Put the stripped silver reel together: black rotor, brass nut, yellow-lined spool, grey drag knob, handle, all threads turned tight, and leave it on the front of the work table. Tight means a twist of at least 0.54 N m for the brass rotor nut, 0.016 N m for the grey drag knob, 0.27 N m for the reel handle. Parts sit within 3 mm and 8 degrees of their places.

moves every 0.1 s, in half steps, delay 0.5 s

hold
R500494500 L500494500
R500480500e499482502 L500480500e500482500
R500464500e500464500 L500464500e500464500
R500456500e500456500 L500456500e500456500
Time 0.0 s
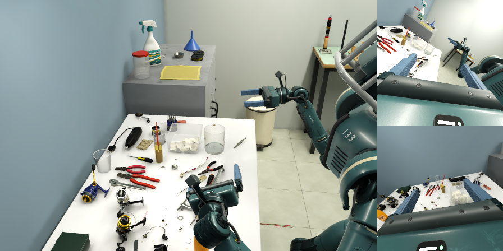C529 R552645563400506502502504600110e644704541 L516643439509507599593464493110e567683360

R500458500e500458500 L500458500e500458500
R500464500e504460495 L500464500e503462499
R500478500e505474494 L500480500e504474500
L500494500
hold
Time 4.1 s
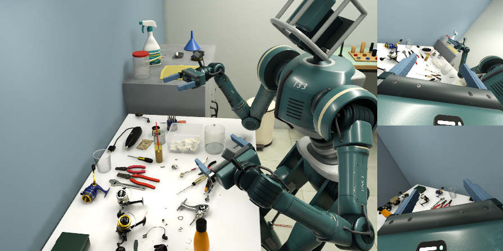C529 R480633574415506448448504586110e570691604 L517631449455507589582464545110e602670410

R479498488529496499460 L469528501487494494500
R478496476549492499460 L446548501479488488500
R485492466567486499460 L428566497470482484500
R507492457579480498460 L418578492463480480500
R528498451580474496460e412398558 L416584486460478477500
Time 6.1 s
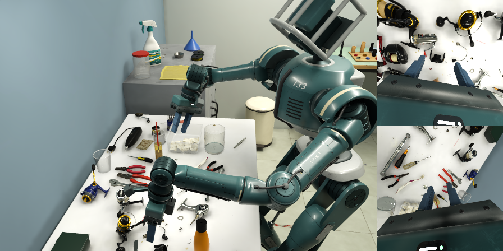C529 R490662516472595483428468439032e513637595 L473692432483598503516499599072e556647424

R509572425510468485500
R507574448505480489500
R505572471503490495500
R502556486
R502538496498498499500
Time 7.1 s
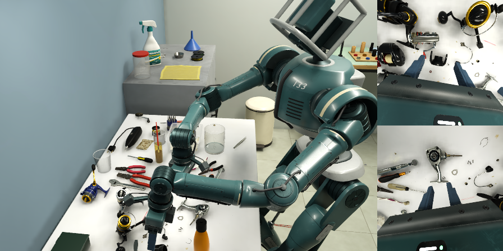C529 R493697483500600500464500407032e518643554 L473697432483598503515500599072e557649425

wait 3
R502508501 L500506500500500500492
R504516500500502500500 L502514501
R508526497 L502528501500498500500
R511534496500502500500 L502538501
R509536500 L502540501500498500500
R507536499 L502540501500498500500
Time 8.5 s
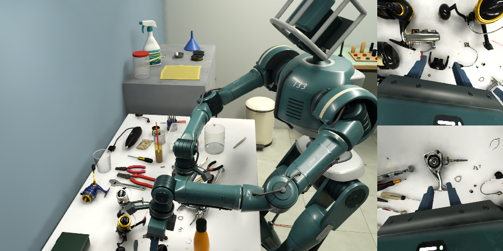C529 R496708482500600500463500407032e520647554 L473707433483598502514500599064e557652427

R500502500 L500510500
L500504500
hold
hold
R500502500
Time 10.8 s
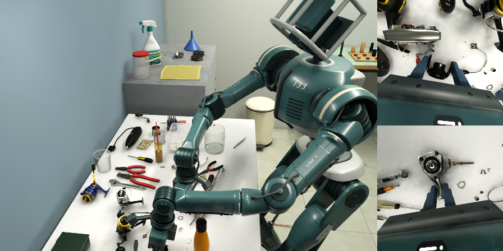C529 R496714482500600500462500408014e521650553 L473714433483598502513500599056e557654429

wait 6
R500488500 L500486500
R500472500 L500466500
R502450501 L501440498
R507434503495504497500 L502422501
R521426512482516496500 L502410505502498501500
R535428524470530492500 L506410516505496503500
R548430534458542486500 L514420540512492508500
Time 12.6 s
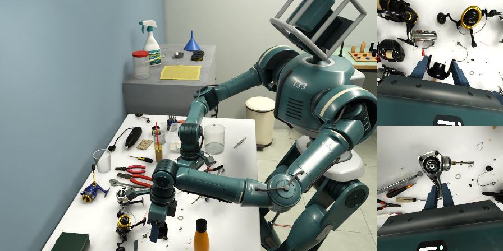C529 R503692487502597478443483420013e516649573 L475688437479598506510496599056e559648422

R535438534469524476500 L542438611543478516500
R521460521481514484500 L543436605544480514500
R509480509 L542434598543482512500
R503496504496502498500 L540438588540486510500
R500500500498500499500 L532452567531490506500
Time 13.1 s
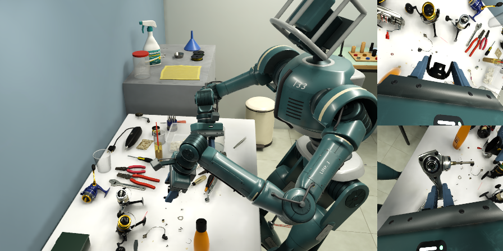C529 R518670501504576435411473463013e525658605 L484672465458585531492462592056e568659420

L520468541520494505500
L509484518510498503500
hold
L499500502
hold
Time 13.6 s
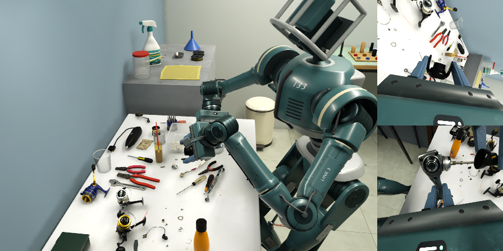C529 R521664504505569428407476471013e528659611 L496655489444565551484431570056e571667425

hold
hold
hold
hold
hold
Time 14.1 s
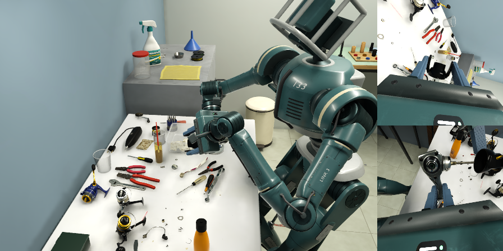C529 R521664504505569428407476471013e528659611 L497653492443562553484428567056e571668426

R496500498499502502500
R493500497499504502500
R487500494499508502500
R483498494498510504500
R487498494498508504500
R491500496498506504500
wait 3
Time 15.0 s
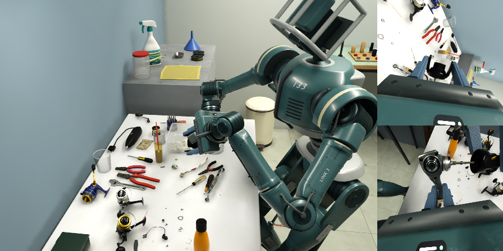C529 R519664502500569427406474476013e528659610 L497653492443562553484428567056e571668426

R497500501
R494500499
R490498497
R488498497
R487498498
R489498499
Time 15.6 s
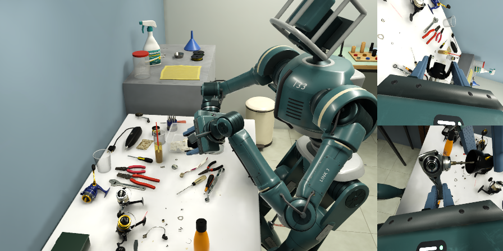C529 R517665502497568427406473478013e528659610 L497653492443562553484428567056e571668426

R490500497
R490500497
R490498497
R490498497
R490500497
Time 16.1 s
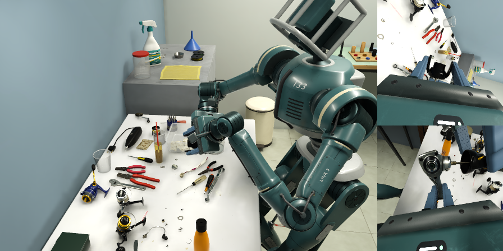C529 R514664501497568427406473478013e527659609 L497653492443562553484428567056e571668426

R492500498
hold
hold
hold
hold
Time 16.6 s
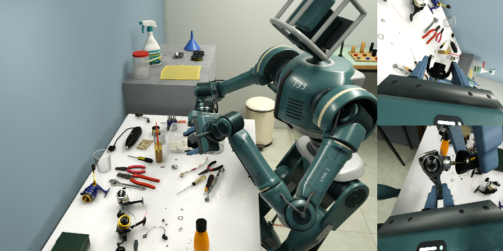C529 R511664501497568427406473478013e527659608 L497653492443562553484428567056e571668426

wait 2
R494500499499502502500
R490500497500502504500
R494502499
R495500502
hold
R495498502
R496496500
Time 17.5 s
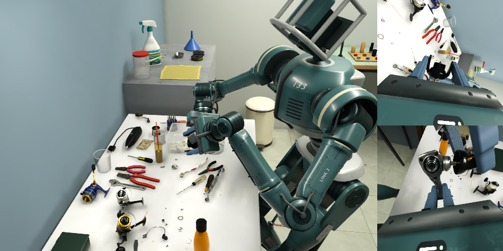C529 R510664501496568427406472479013e526658608 L497653492443562553484428567056e571668426

hold
R497496496498504499500
hold
R499498497
hold
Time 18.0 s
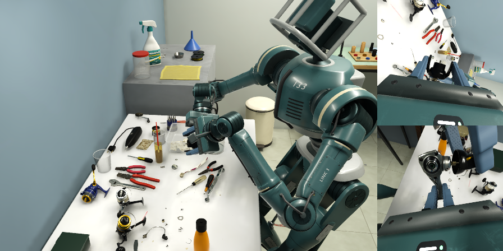C529 R509665501496568427407471478013e526658608 L496653492442562553484428567056e571668426

hold
hold
R498500499
R500502500
R499502502
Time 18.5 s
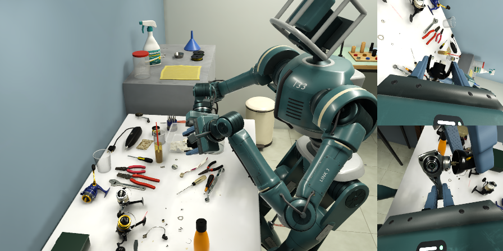C529 R510664500495568427407471479013e526658608 L496653492442562553484428567056e571668426

R496500503
R496498505
R496496505
R496494500
R497494496
R498496495
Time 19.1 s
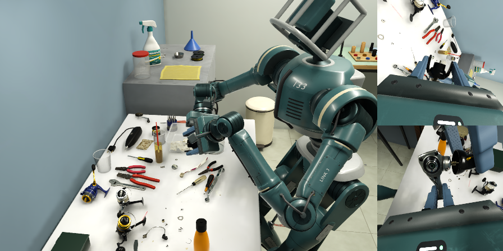C529 R510665500495568427407471479013e527659608 L497653492443562553484428567056e571668426

R498498495
hold
hold
hold
R500500500
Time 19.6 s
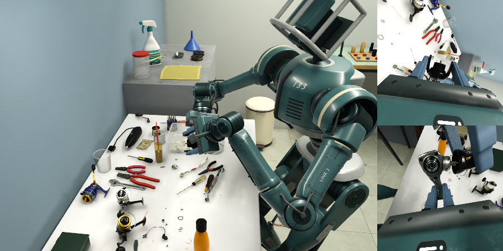C529 R509664500495568427407471479013e526658608 L496653492442562553484428567056e571668426

R497500501
R493500501
R491500500
R489498499
R489498499
R490500497
R488500497
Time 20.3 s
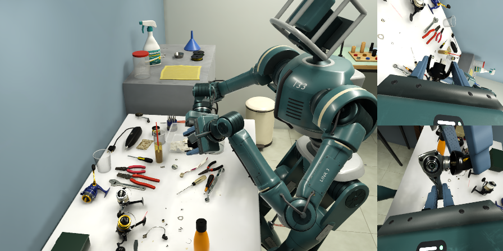C529 R508664500495568427406471480013e526658607 L497653492443562553484428567056e571668426

R488498497
R489498499
R487500498
R502500501 L502500501
hold
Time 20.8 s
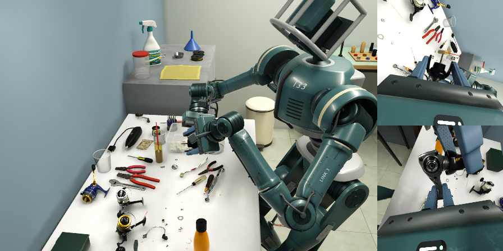C529 R505664500495568427406471480013e525658606 L497653492443562553484428567056e571668426

hold
R500500500500500500500
hold
hold
R496500500499504497500
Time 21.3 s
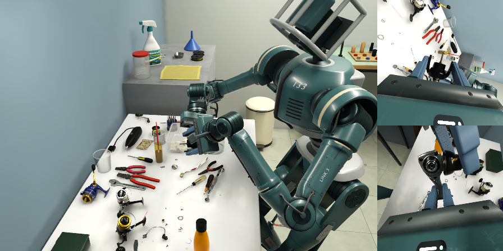C529 R505664500495568427407471480013e525658606 L497653492443562553484428567056e571668426

R492500498500506496500
R489498499500508496500
R487498498500508496500
hold
R490498502501506498500
L505500503
hold
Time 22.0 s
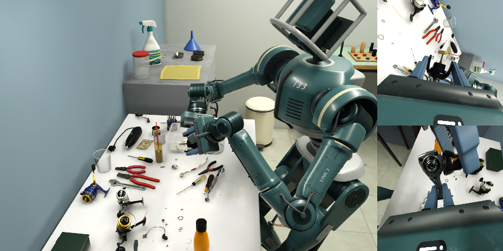C529 R505664499495568427406472481013e525658606 L496653491442562553484428567056e571668426

hold
R496500500500502500500
R499500502499500502500
R504500502499498502500
R505500503499498502500
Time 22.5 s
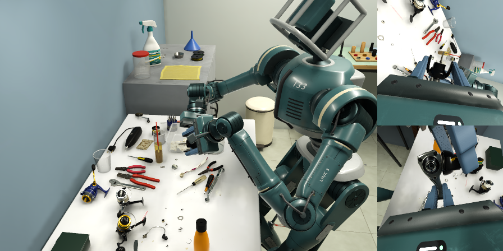C529 R504664499494568427406473482013e525658606 L496653491442562553484428567056e571668426

hold
R503500499500498500500
hold
hold
hold
hold
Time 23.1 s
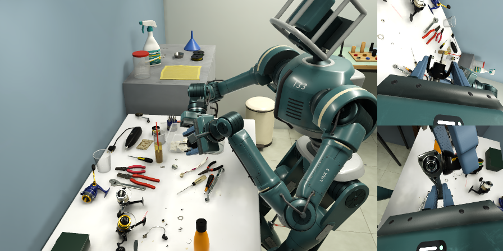C529 R505664500494568427406471480013e525658606 L497653492443562553484428567056e571668426

hold
R502500501500498500517
hold
R500500500500500500500
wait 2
R499500502
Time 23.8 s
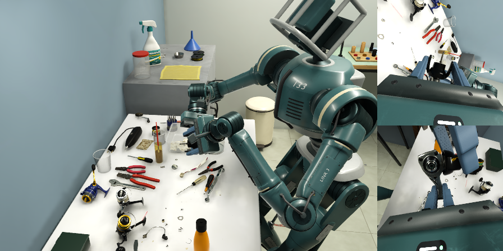C529 R505664499495568427406471480019e525658606 L497653492443562553484428567056e571668426

R501494507
R501484516
R502476532 L502498501500500504500
R504470548500504500500 L503498499500504513500
R507474568501508498500 L506496496502508528500
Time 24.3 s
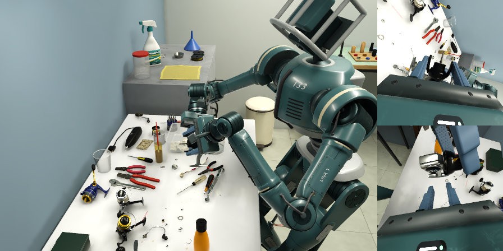C529 R505664500495568427406471480030e525658606 L496653492443562553484428567056e571668426

R511488587501514494500 L512494494503510544500
R511502603499520493500 L516494494505514554500
R505510615499524493500 L516494494505516560500
R496518620500524491500 L518492495504516562500
R489524621500524491500 L520492494504516562500
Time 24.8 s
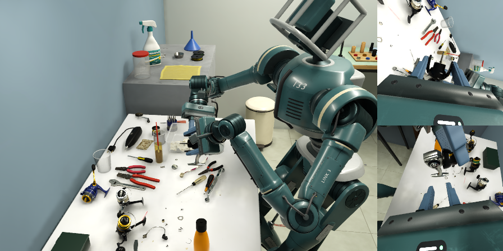C529 R506658511493568427406471483030e528654616 L497653491438555555494426567056e575671424

R490524608499522493500 L519492493505514555500
R499520586500516496500 L514492493505510545500e541478466
R505518569499514497500 L512494494502508537500e525476470
R505518564499512497500e555380520 L510496494501508534500e523510509
R510518571500512496500e556390507 L513494495502508537500e526562570
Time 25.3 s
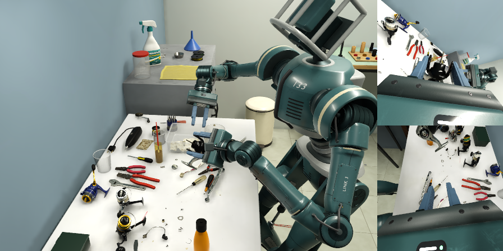C529 R507661542482568429402479504030e552641645 L502652490427514567543434562056e599678419

R516520583498516495500e564402500 L517492497503510544500e524584607
R525524587497518496500e572426497 L520492494504512548500e513568608
R536528597495520496500e584446496 L523492493504512553500e498548597
R547532605496524494500e595468497 L523494493504512553500e487532578
R549536606496524494500e597490496 L520496496501510540500
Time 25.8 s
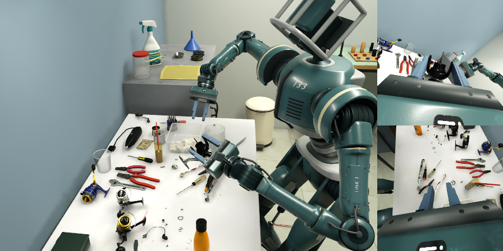C529 R508667563475568431403483517030e570609654 L506650488433486573570454555056e608681421

R547542605495524493500 L512496497500506527500
R539548605495522493500 L504498500500502513500
R532554609495522493500
R528558609495522493500
R522558606494520495500
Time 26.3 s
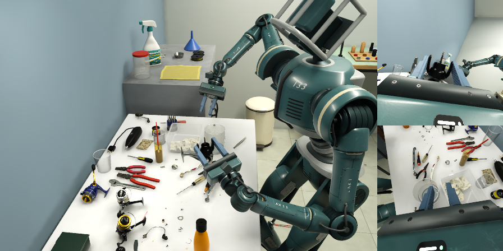C529 R518675590464567435408488538030e595596653 L512649486454458578588488545056e609694444

R521556601494520495500
R519552591494518495500
R514538569495514496500
R508524544499508497500
R504512520501504498500
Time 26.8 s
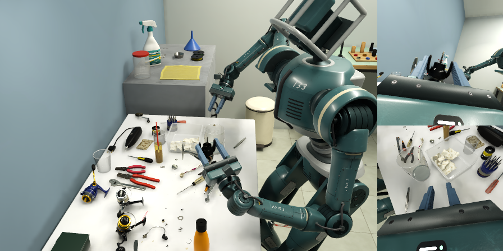C529 R527689620454565440418495558030e609604652 L512649486457455578589493545056e607694445

hold
hold
hold
hold
hold
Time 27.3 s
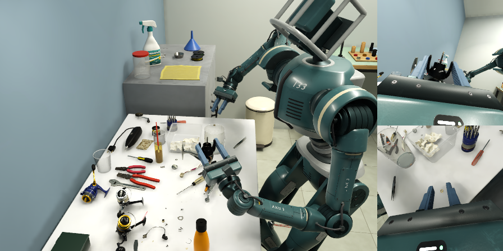C529 R530698636449564443425500566030e610610653 L512649486457455578589493545056e607694445

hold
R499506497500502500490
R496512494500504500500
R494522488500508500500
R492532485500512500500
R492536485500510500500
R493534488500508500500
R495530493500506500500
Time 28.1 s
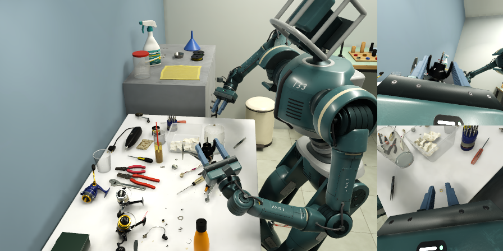C529 R530700635448564444426500568020e610611653 L512649486457455578589493545056e608694445

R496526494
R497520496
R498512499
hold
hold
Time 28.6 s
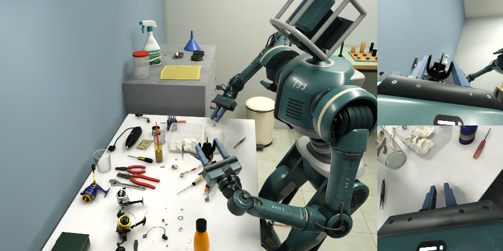C529 R528708632444564448432500574020e608617654 L512649486457455578589493545056e607694445

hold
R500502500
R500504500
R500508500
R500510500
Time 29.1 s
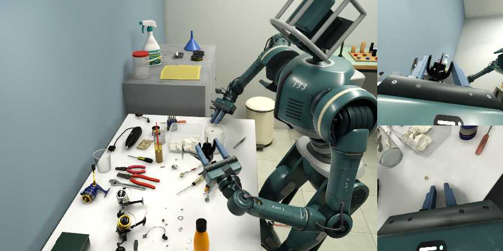C529 R527711632444564448432500574020e607619655 L512649486457455578589493545056e607694445

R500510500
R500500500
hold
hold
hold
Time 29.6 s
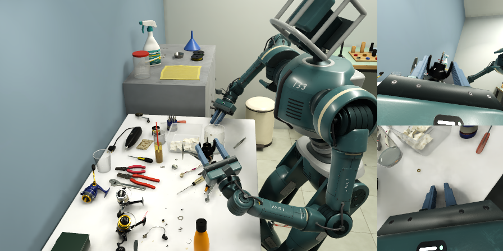C529 R527713631444564448432500574020e606620655 L512649486457455578589493545056e608694445

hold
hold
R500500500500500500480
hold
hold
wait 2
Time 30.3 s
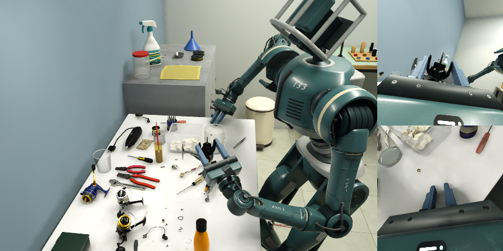C529 R527713631444564448432500574020e606620655 L512649486457455578589493545056e608694445

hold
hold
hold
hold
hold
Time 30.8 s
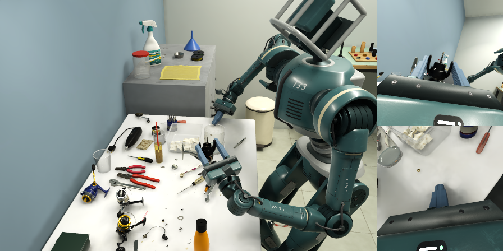C529 R527713631444564448432500574000e606620655 L512649486457455578589493545056e607694445

hold
R500492500500500500524
R500482496500496500500
R498476486500484500500
R495474473500468500500
R493482459500452500500
R492490447500438500500
R491496445500430500500
R491498445500428500500
R494498448498434499500
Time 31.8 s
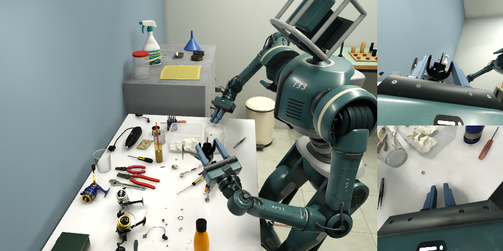C529 R527708628451564442424500565024e604616655 L512649486457455578589493545056e608694445

R493496455498438499500
R496498467500452500500
R497498479500470500500
R500498491500486500500
hold
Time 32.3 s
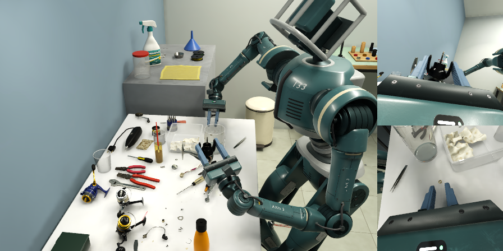C529 R525706614495564423400500507024e582619657 L512649486457455578589493545056e608694445

hold
hold
hold
hold
R499506497500498500496
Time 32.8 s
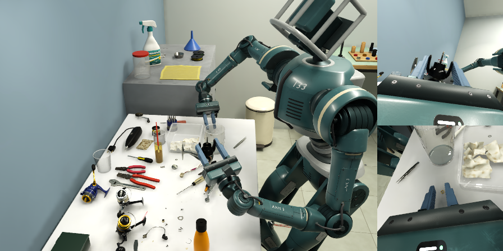C529 R524706609515564425402500481024e572621656 L512649486457455578589493545056e608694445

R499512497500496500500
R500520496500496500500
R500524496
R499520497
R501514498
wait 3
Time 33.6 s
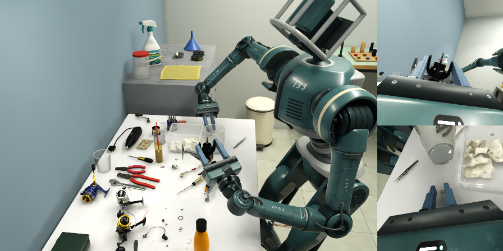C529 R524709608517564425402500479020e569623655 L512649486457455578589493545056e607694445

R500502500
R500506500
R500510500
R499510502
R500500500
hold
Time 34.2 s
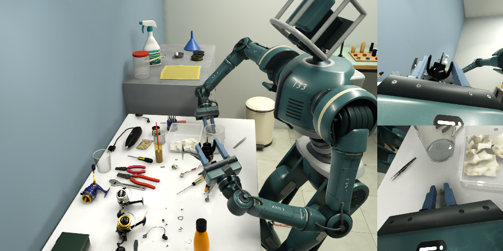C529 R524712607517564425402500479020e568623654 L512649486457455578589493545056e607694445

hold
hold
hold
hold
R500500500500500500480
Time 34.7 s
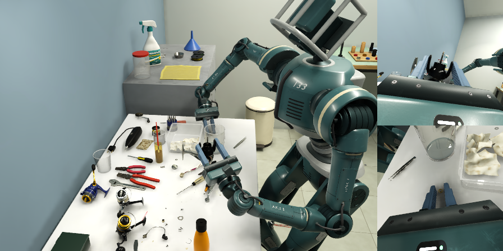C529 R524713607517564425402500478020e567624654 L512649486457455578589493545056e608694445

hold
hold
hold
hold
hold
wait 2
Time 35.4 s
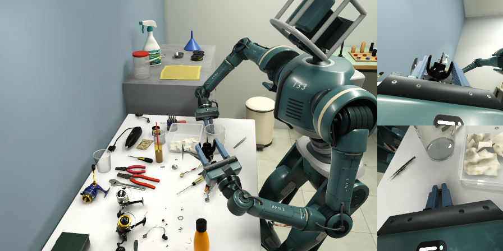C529 R524713607517564425402500479009e567624654 L512649486457455578589493545056e608694445

hold
R499486502
R500470500
R498446495
R496424485
R491408467500504500500
R488402450500506500500
R485400438500508500500
R483400430498508499500
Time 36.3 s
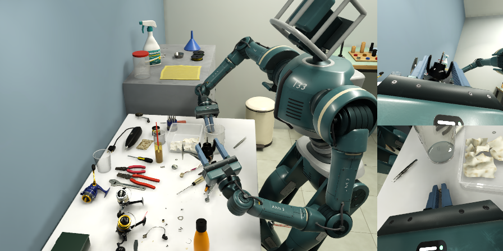C529 R523706607516564425402500479009e571622655 L512649486457455578589493545056e608694445

R482404422498508499500
R483406419500510500500
R484412413500510500500
R487420407498510499500
R486426400498510499500
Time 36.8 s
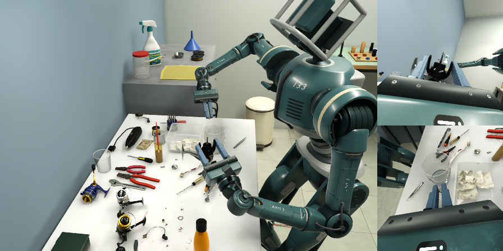C529 R520679593512565425401500484009e580618657 L512649486457455578589493545056e607694445

R485432397498508499500
R486440391500508500500
R488448386500510500500
R493456384497510501500e405494457 Le500500500
R500460380497510501500e402482444
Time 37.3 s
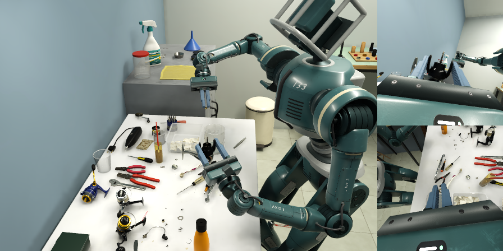C529 R516655568505565424400500493009e572619656 L512649486457455578589493545056e607694445

R503466382500510500500
R506474381500508500500
R504476376498508499500
R503480377498508499500e419462397
R501486383500508500500e432462397
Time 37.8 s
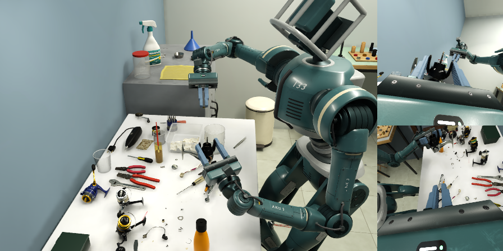C529 R513641536499565424400499501009e546618645 L512649486457455578589493545056e608694445

R499494395500508500500
R498508421498506499500
R497518445
R494522471500504500500
R495518487
